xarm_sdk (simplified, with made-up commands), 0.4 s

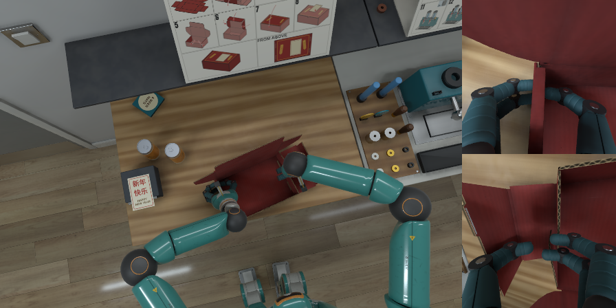R 555 -129 69, 5 -19 -98, -19 96 -19, 17, tips 0 -17 128, 12 23 129, -12 11 126. L 557 151 20, 57 16 -81, 23 -97 -3, 10, tips 0 15 130, 12 -12 131, -12 -12 131. Base. Camera 449 119 1193, 18 -3 -98, -20 -98 0
right.set_servo_cartesian([555.2, -129.1, 68.6, -168.8, 0.6, -168.6])
right.set_gripper_position(112)
right.move_thumb(0.0, -16.7, 128.2)
right.move_index(11.5, 23.1, 128.8)
right.move_middle(-11.5, 10.9, 126.0)
left.set_servo_cartesian([556.8, 150.9, 20.1, -177.9, -36.0, 12.3])
left.set_gripper_position(68)
left.move_thumb(0.0, 14.8, 130.0)
left.move_index(11.5, -12.4, 130.8)
left.move_middle(-11.5, -12.5, 130.7)
base.move(0.0, 0.0, 0.0)

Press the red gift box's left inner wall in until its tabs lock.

right.set_servo_cartesian([555.3, -130.2, 61.9, -168.4, 0.1, -168.7])
right.set_gripper_position(136)
right.move_thumb(0.0, -16.0, 128.5)
right.move_index(11.5, 24.8, 130.3)
right.move_middle(-11.5, 16.6, 130.1)
left.set_servo_cartesian([557.0, 152.2, 7.6, -177.7, -36.3, 12.1])
left.set_gripper_position(24)
left.move_thumb(0.0, 11.0, 127.8)
left.move_index(11.5, -7.4, 129.0)
left.move_middle(-11.5, -8.3, 129.0)
